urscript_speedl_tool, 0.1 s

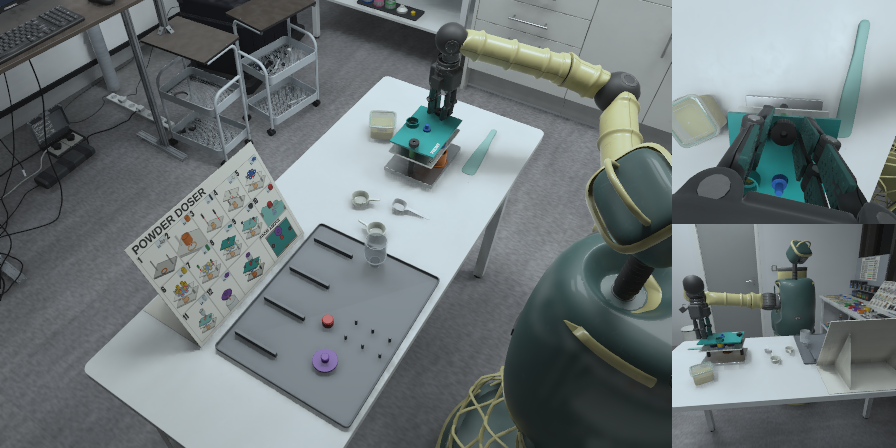R 304 1041 1392, 0 100 0, 70 0 -71, 35. Base. Camera 1185, -1 75 67, 100 1 0

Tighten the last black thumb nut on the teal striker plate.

speedl(in_tool([0.003, -0.002, 0.004, 0.00, -0.01, -1.95]), a=5)
rq_move(176)
set_base([0.000, 0.000, 0.00])
